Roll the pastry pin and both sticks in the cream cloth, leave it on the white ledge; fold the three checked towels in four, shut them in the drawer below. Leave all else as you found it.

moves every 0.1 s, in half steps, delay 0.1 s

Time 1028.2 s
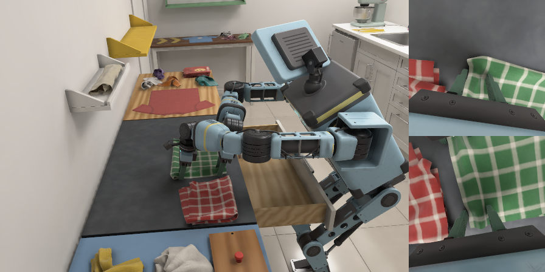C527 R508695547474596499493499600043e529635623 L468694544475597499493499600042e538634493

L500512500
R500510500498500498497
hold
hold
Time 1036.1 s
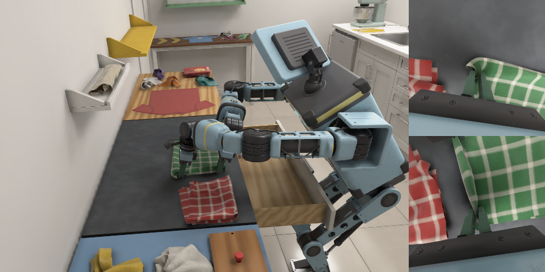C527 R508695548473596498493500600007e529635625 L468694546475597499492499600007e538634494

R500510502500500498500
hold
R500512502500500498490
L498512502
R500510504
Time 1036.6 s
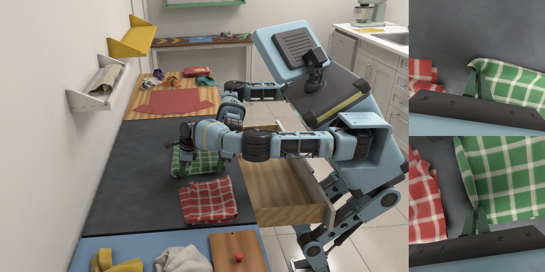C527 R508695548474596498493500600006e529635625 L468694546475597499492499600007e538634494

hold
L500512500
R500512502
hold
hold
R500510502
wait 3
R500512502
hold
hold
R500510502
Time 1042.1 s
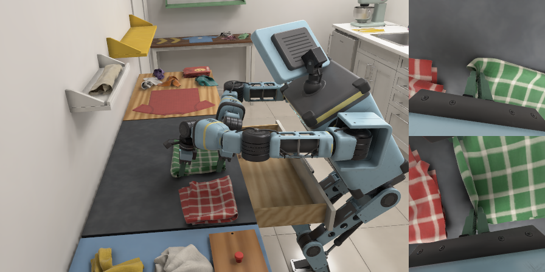C527 R508692549473596498493500600005e529634626 L468692546475597498493500600006e538632495

R502454508 L500454508
R500452510500502500500 L498452510
R498446512 L498446512
R500446512e504468510 L498446512
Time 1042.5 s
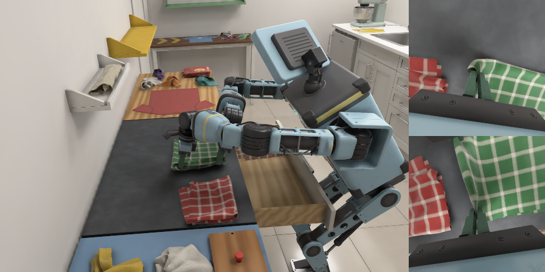C527 R508682551473596498493500600005e530629628 L467682548475597498493500600006e539627497

R500452510 L498452510
R500466508 L500466508
R500482506 L498482504
hold
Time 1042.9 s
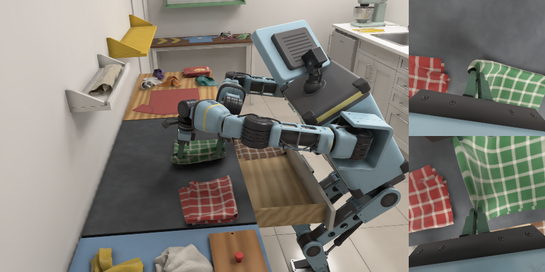C527 R508673553473596498493500600005e530624630 L467673550475597498493500600006e539623500

hold
L500500500500500502500
hold
hold
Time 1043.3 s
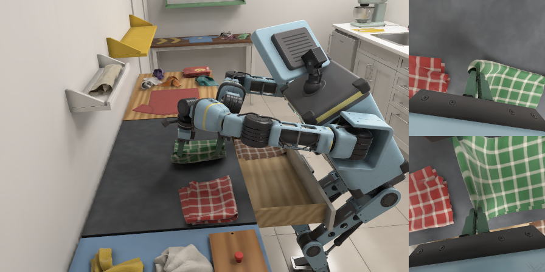C527 R508673553473596498493500600005e530624630 L467672551474597498493500600006e539623500

hold
hold
B500497500
B500491500
B500485500
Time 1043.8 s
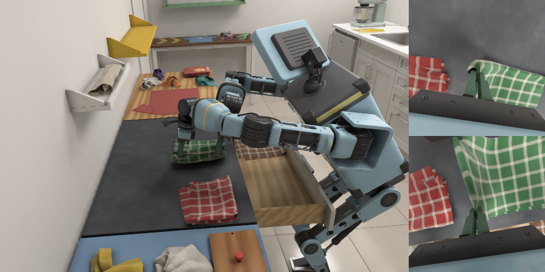C527 R508673554473596499493500600005e530624632 L467672552474597498493500600006e539623501

B500479500
B500475500
B500471499
R500500500 B500468499
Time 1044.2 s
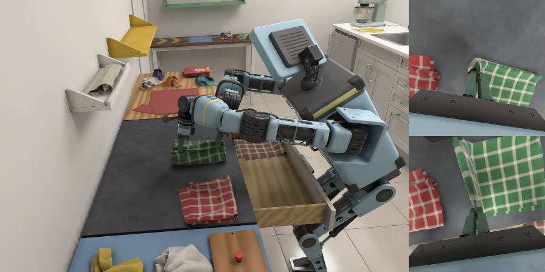C527 R507673566473596499493500600005e530624643 L466673563474597498493500600006e538623512

B500466500
B500466500
B500466500
B500468500
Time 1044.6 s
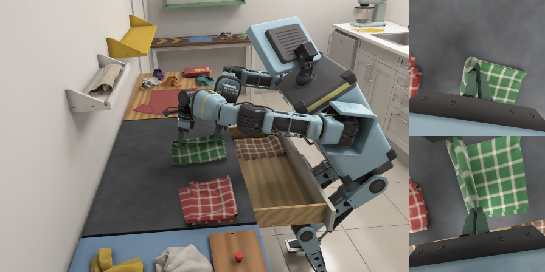C527 R506673581473596498493500600005e529624658 L465673578474597498494500600006e537623528

B500470500
B500474499
B500478499
B500483500
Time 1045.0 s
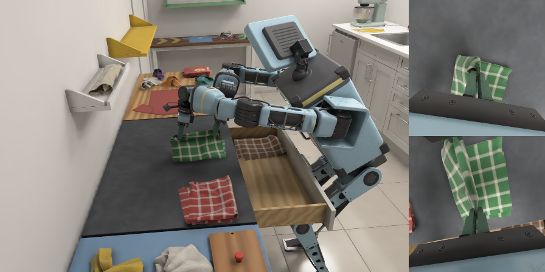C527 R505673593473596498494500600005e528624670 L465673591474597498494500600006e536623540

B500489500
hold
hold
hold
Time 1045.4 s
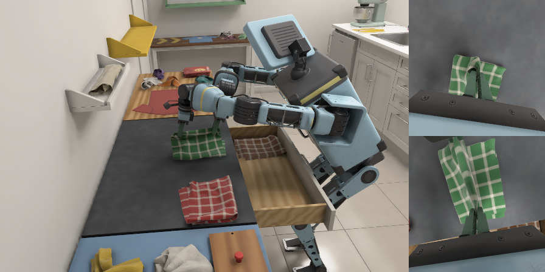C527 R505673596473596498494500600005e528624673 L464673593474597498494500600006e536623542

hold
hold
hold
hold
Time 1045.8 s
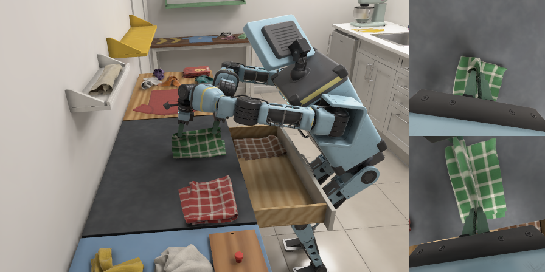C527 R505673596473596498494500600005e528624673 L464673593474597498494500600006e536623542

hold
R500500500
R500500498 L500500498
R500500494 L500500494 B500498500
R500500490 L500500490 B500495500
R502500488 L500500488 B500493500
R502500484 L500500484 B500491500
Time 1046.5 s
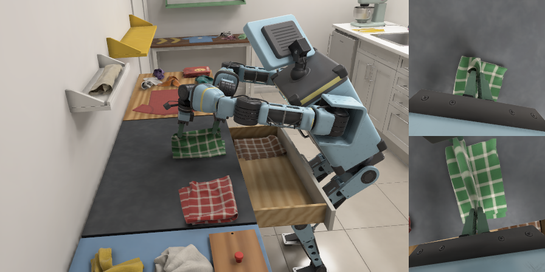C527 R505673596473596499494500600005e528624672 L464673593474597498494500600006e536623542

R500500480 L502500480 B500490500
R503500478 L503500476 B500489500
R503500474 L503500474 B500487500
R501500472 L501500472 B500486500
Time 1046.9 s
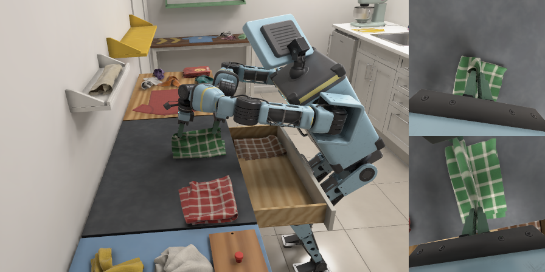C527 R505673596473596499494500600005e527624672 L465673593474597498494500600006e536623542

R503500472 L501500472 B500485500
R503500470 L503500470 B500485500
R503500468 L503500468 B500485500
R503500468 L503500468 B500485500
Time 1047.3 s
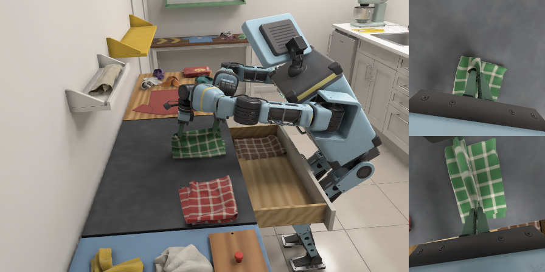C527 R505673596473596499494500600005e527625672 L464673593474597498494500600006e536622542

R503500470 L503500470 B500485500
R503500472 L503500472 B500485501
R503500472e505490474 L503500472 B500486500
R501500474e507492476 L503500474 B500487500
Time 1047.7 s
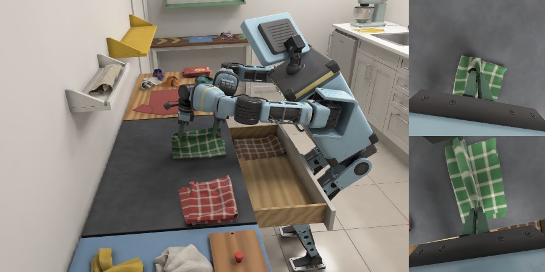C527 R505673595473596498493500600005e528624672 L465673593474597498494500600006e537623543

R501498476 L501498476 B500488500
R502498480 L500498480 B500490500
R502500484 L502500484 B500492500
R502500486 L500500486 B500493500
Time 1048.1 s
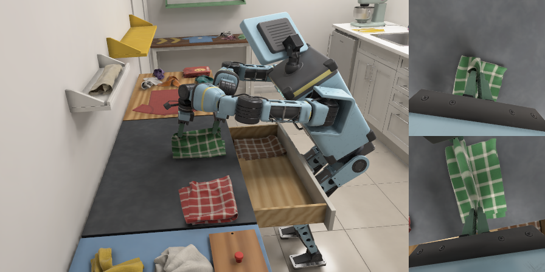C527 R505673596473596498494500600005e528624672 L464672593474597498494500600006e538622543

R500500490 L500500490 B500495500
R500500496 L500500494 B500497500
hold
hold
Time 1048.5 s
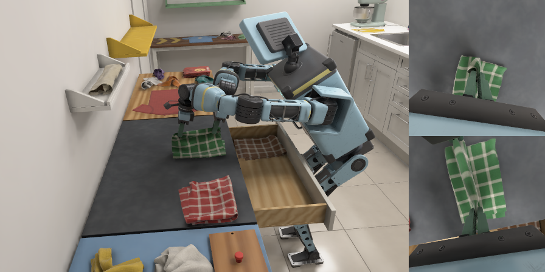C527 R505673596473596498494500600005e528624673 L464672593474597498494500600006e538622544

hold
R500500500
hold
hold
R500508504488500500500 L500506506488500500500
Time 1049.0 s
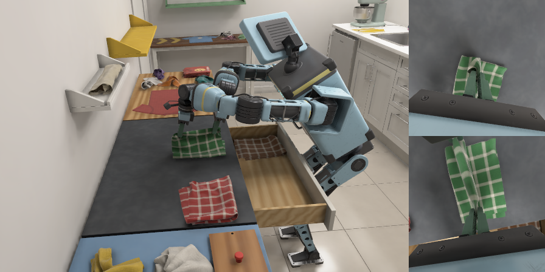C527 R505673596473596498493500600005e528624673 L464672593474597498494500600006e538622544

R502516510476500499500 L502514514476500497500
R502522518472500497500 L501522524472500497500
R504524516470498497500 L499526526472500499500
R504526514470498497500 L501526522472498499500
